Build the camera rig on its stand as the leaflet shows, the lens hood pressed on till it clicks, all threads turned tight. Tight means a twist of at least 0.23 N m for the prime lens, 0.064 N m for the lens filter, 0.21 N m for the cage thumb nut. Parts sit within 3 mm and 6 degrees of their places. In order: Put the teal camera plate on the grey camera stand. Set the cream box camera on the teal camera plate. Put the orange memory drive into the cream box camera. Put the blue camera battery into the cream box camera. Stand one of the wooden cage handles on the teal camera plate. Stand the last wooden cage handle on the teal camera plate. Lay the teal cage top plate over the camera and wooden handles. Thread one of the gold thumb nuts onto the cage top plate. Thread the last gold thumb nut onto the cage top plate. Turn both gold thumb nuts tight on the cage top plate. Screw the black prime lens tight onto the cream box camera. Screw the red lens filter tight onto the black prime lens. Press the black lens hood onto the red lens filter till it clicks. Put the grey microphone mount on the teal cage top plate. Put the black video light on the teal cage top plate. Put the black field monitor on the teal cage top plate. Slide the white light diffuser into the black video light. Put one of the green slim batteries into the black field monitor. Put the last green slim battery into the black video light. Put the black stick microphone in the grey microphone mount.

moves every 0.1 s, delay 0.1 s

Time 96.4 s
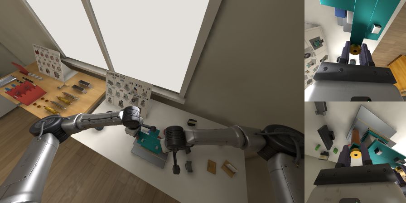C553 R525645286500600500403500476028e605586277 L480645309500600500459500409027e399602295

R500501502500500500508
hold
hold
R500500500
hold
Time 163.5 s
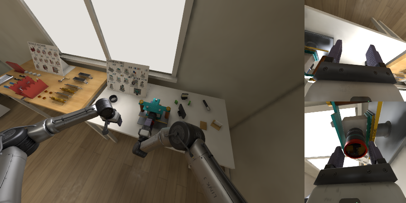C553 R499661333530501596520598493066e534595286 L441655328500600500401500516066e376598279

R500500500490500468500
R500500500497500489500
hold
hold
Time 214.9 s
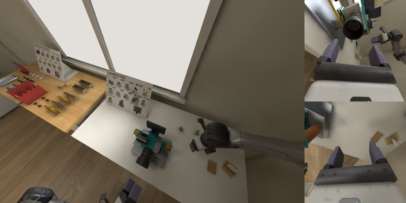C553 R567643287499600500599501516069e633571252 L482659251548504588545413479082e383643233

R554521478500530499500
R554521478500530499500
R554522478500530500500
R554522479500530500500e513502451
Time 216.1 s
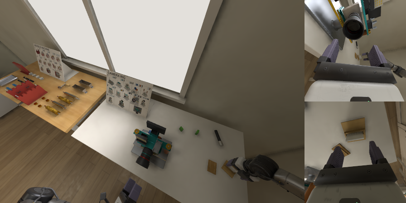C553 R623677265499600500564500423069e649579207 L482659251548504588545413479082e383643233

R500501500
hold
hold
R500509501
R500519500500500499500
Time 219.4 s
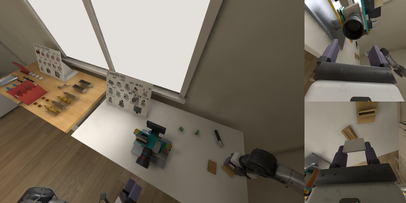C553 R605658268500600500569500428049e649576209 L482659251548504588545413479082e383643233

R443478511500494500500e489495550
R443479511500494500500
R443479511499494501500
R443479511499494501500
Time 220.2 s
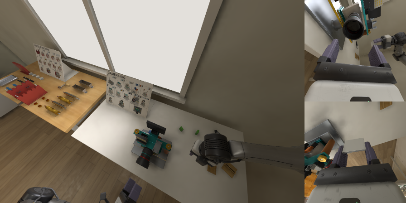C553 R555638277501600500580499440049e631572255 L482659251548504588545413479082e383643233

R443479511500495500500e451489546
R443479511500495500500e450487541
R443479511500494501500e448487535 Le500500500
R444479510500494501500
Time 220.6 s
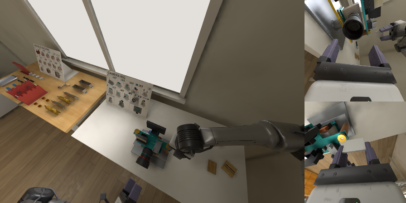C553 R530628282501600500585499447049e610567275 L482659251548504588545413479082e383643233

R444479511501495500500
R442482511500495500500
R443485510500495500500
R451494509
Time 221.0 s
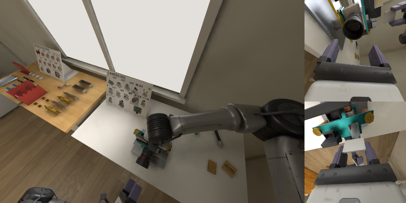C553 R505620287501600500589499454049e586563287 L482659251548504588545413479082e383643233

R461503507501499501500
R476516505500499501500
R488525503
R495526501
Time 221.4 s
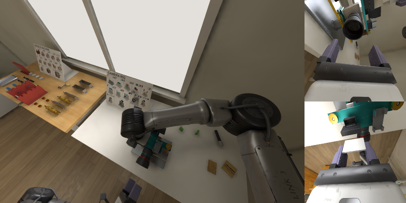C553 R488621290501600500590499457049e568565291 L482659251548504588545413479082e383643233

R499521500
R501513500
hold
hold
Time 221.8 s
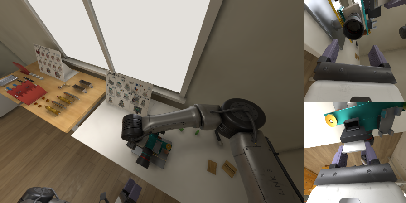C553 R486630290500600500591500458049e567570292 L482659251548504588545413479082e383643233

hold
R501503501
R502507502
R501509501
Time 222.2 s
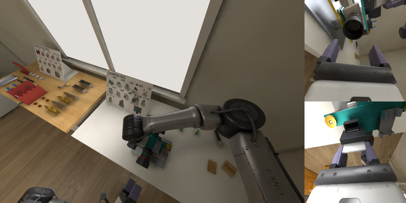C553 R487631290500600500591500458049e567571292 L482659251548504588545413479082e383643233

R500509501
R500506500
Re501498500
hold
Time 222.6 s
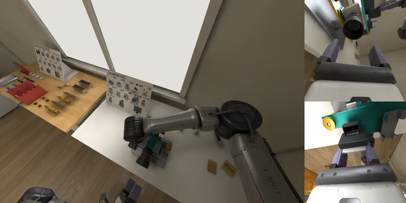C553 R487634290500600500591500458049e567573292 L482659251548504588545413479082e383643233

hold
R500504500
R500508500
R500507501
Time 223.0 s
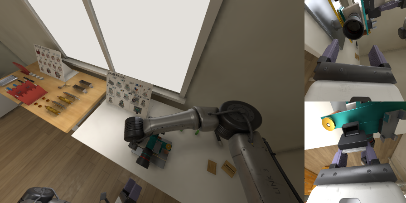C553 R487635290500600500591500457049e567573291 L482660251548504588545413479082e383643233

R500502501501500500500
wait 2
R500502501500500500510
R500502501500500500509
hold
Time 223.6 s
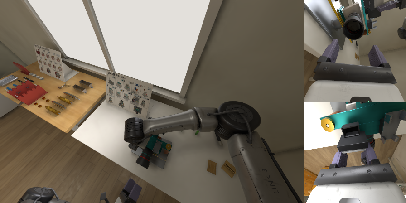C553 R487636290501600500590500457049e567573292 L482660251548504588545413479082e383643233

hold
R500501500
hold
R500493500
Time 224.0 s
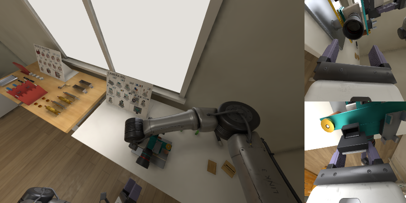C553 R487637290500600500590500457058e567574291 L482660251548504588545413479082e383643233

R500481500
R503472500
R510471499
R524473498
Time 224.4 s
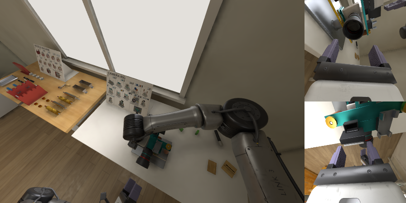C553 R488628290500600501590500457058e568570291 L482660251548504588545413479082e383643233

R540477497
R552482497500500500490
R558489497
R559496501499502500500e557495476
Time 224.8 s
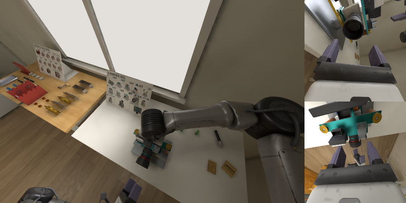C553 R506619289500600501590500457058e584563288 L482660251548504588545413479082e383643233

R557503508499505500500e552500474
R553511517500511500500e546506474
R548518526500520499500
R542524534500525499500
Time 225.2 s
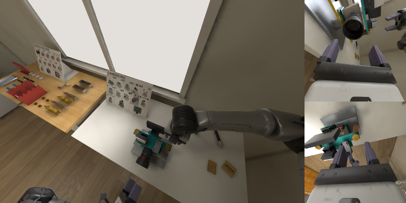C553 R531621294500600501584501446048e607563277 L482659251548504588545413479082e383642233

R536528540500526500500
R531532542500525500500
R526536541500524500500
R522540539501518500500
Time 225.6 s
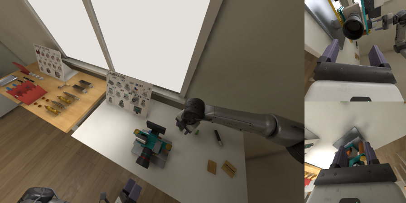C553 R546634312500600500558500418048e615570271 L482659251548504588545413479082e383643233

R520545535501509500500e492520505
R516550529501503500500
R512554523
R508557516
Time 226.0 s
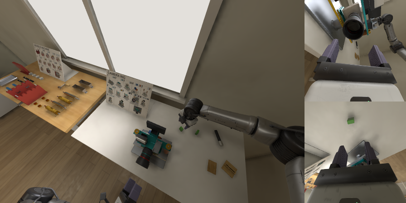C553 R554654326500600500546500411048e612580273 L482659251548504588545413479082e383643233

R505557510
R502549506
R499535503
R498520501
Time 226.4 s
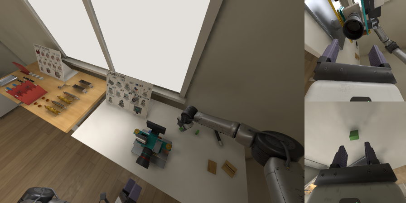C553 R557676330500600500546500411048e606593274 L482659251548504588545413479082e383643233

R499508500
hold
hold
hold
hold
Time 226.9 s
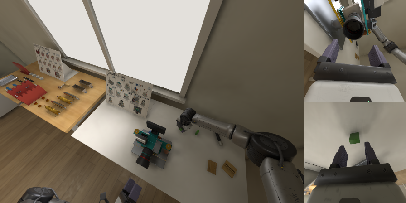C553 R556679330500600500547501412048e604597274 L482659251548504588545413479082e383643233

R500509500
R500518500
R499521499499500500500
R500517500
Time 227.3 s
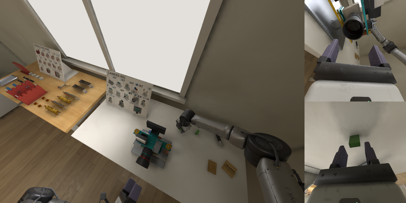C553 R556684330500600500547500412048e603599274 L482659251548504588545413479082e383643233

R500510500
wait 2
R500500500500500500460
R500500500500500500460
R500500500500500500460
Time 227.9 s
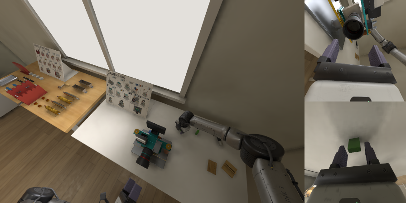C553 R556688330500600500547500412048e601602274 L482659251548504588545413479082e383643233

hold
R500500500500500500460
R500500500500500500463
hold
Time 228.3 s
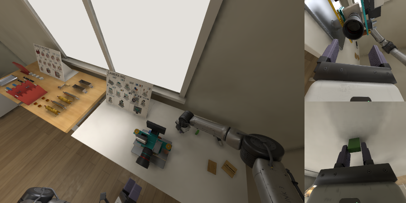C553 R556688330500600500547500412027e601602274 L482659251548504588545413479082e383643233

hold
hold
hold
R500487500
R499472500
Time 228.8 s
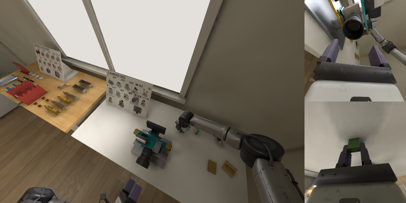C553 R556688329500600499547500412026e601602274 L482659251548504588545413479082e383643233

R497458499500497500500e512472502
R493449497500494500500
R487445494500492500500
R481446491499490500500
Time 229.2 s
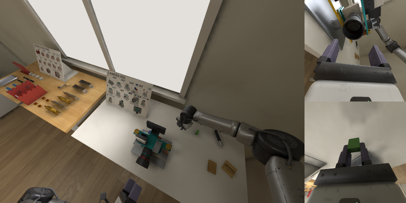C553 R554668329500600501552501414026e606592275 L482659251548504588545413479082e383643233

R476448488499488500500
R473450487500488500500
R470453485500489500500
R467454484499489500500e489474509
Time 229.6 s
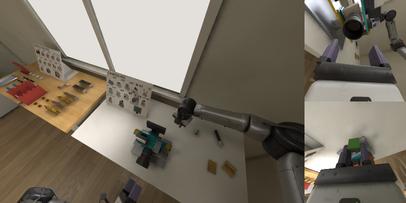C553 R543646323500600501565501424026e608580276 L482659251548504588545413479082e383643233

R466455483499488500500e486474510
R465456483500488500500e485474509
R465457483499489500500
R465457483499489500500
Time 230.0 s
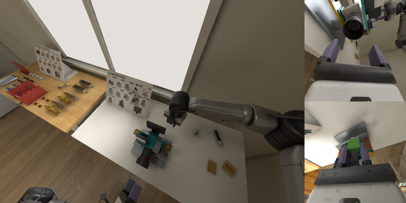C553 R528626316500600500578500437026e602568280 L482659251548504588545413479082e383642233

R465460483500489500500
R465465482500489500500
R469477484500491500500
R474490487500494500500
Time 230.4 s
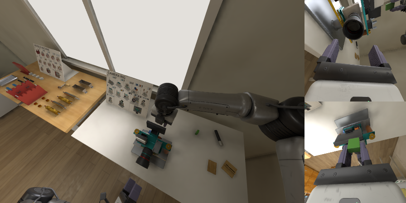C553 R513610308500600500587500451026e593559284 L482659251548504588545413479082e383643233

R480506490499495500500
R484520492499496500500
R490534495500497501500
R495540498
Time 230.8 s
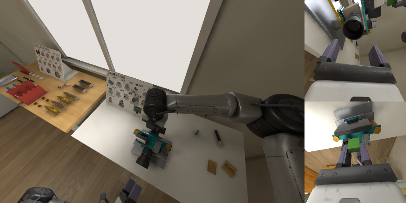C553 R505615304500600499590499457026e585560287 L482659251548504588545413479082e383643233

R499534499
R500524500
R500512501
hold
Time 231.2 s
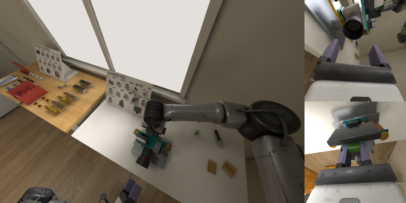C553 R504628304500600499590500457026e584568288 L482659251548504588545413479082e383643233

hold
hold
R501503501
R502507501500499499500
R501509501
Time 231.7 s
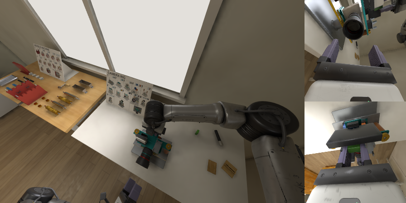C553 R505629304500600500591500458026e584569288 L482659251548504588545413479082e383643233

R500508500
R500505500
hold
hold
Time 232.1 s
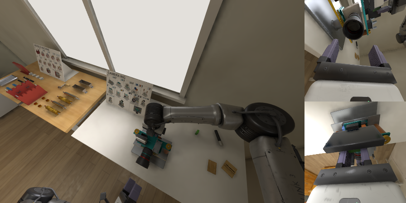C553 R505632304501600500591499458026e583571288 L482659251548504588545413479082e383643233

hold
R500507500
R500514500
R500511500
hold
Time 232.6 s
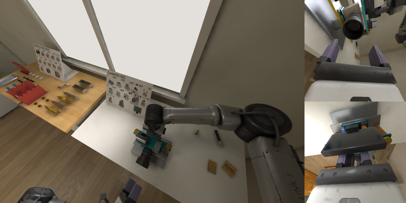C553 R505635304500600499591499458026e583573288 L482659251548504588545413479082e383643233

hold
R500501500500500500510
R500501500500500500509
hold
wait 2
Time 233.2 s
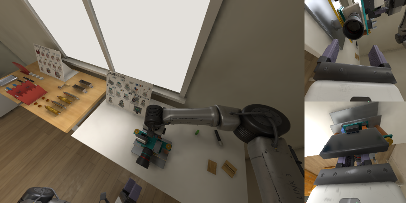C553 R505636304500600500591500458026e583573288 L482659251548504588545413479082e383643233

hold
R500494500
R500484500
R504479497
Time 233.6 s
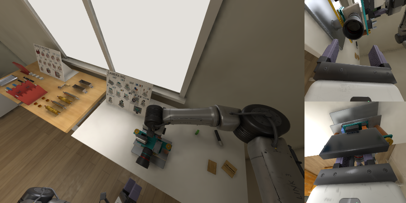C553 R505635304500600500591499458035e583573288 L482659251548504588545413479082e383643233

R511481491e512484496
R522485482500499500500
R532489473500497500500
R538496472500491500512
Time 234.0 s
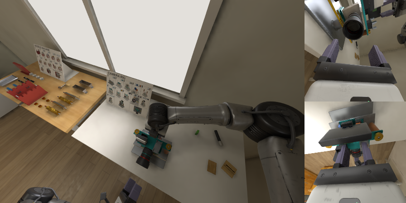C553 R510628300500600500591500459035e589567286 L482660251548504588545413479082e383643233

R539502479500484500500
R541510490499478500500
R544518500499472500500
R546525510500469500500
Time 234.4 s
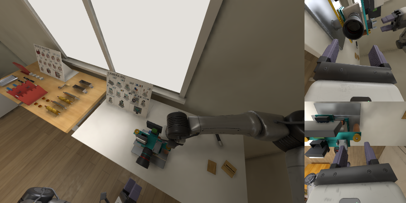C553 R527628291500600500598500480047e606567278 L482660251548504588545413479082e383643233

R545529518500468500500
R542531523500467499500e522508482
R540531527500466499500
R539531528500466500500
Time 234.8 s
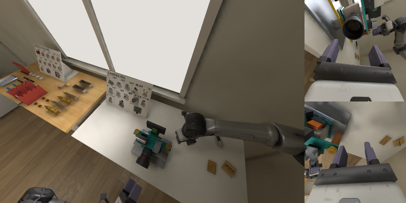C553 R546640298500600500596500528047e619572268 L482659251548504588545413479082e383643233

R539531528500467500500
R539532528501469500500 L500500500
R539532528501474500500
R538533528500482500500
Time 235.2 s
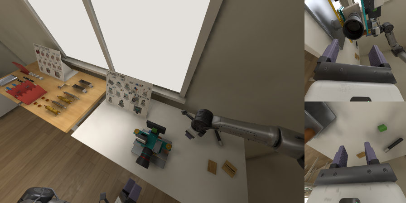C553 R564653310500600500571500570047e623577264 L482659251548504588545413479082e383643233

R537534528500492500500e495514503
R534535525501498500500
R529534522
R520530515
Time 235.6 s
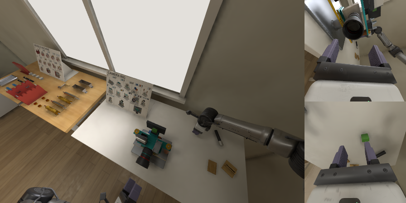C553 R580668322500600500559500581047e622584264 L482659251548504588545413479082e383643233

R509524508
R503516503
R500507501
hold
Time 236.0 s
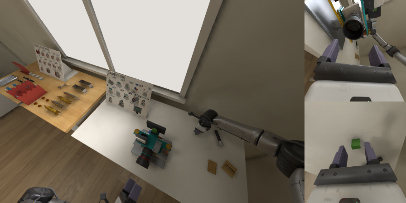C553 R586679326500600500559500581047e619590265 L482659251548504588545413479082e383643233

hold
hold
hold
R500509500
R500518500500501500500
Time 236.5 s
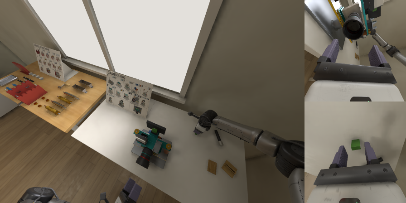C553 R586679326500600500559500581047e619590265 L482659251548504588545413479082e383643233

R500521499
R500517500500501500500
R500510500
hold
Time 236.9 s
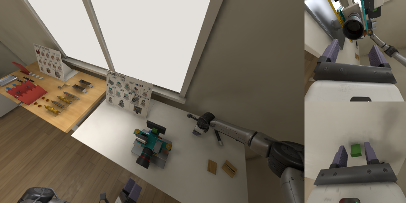C553 R586687326500600500560500580047e617595266 L482659251548504588545413479082e383643233

hold
R500500500500500500460
R501500500500500500460
R500500500500500500460
hold
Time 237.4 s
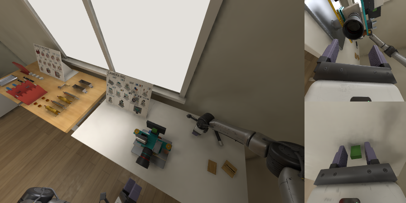C553 R586688326500600500560500580046e616596266 L482659251548504588545413479082e383643233

R500500500500500500460
R500500500500500500467
hold
hold
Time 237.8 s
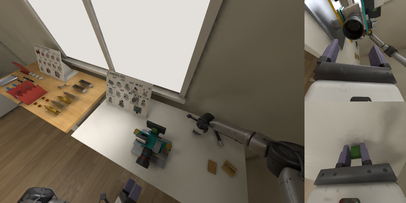C553 R586688326500600500560500580026e616596266 L482659251548504588545413479082e383643233

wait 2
R500486500
R500470500500501500500
R501455501500504500500
R501445501499508500500e514468495
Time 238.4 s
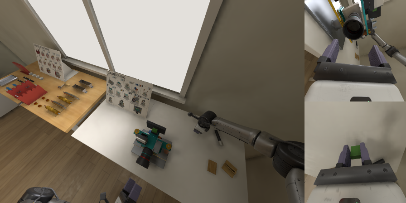C553 R586679326500600500561500579026e618592265 L482659251548504588545413479082e383643233

R500440501499512500500e514465493
R499439500500516500500e513467492
R498439499500518500500e511469492
R495440499499518500500e508470493
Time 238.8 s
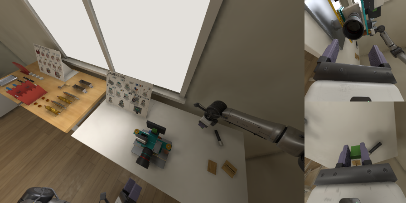C553 R586653326500600501576499565026e625578262 L482659251548504588545413479082e383642233

R486442497499518500500e503473497
R477445495500518500500e499472500
R467454492500518500500
R458463490499518500500
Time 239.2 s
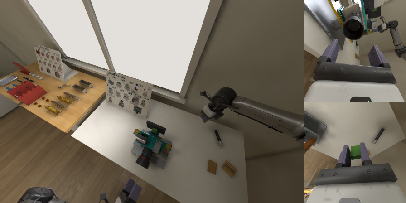C553 R578628324500600501591499542026e626565260 L482659251548504588545413479082e383642233

R449473489499518500500
R444482488500518500500
R442489486500518501500
R441492485500518501500
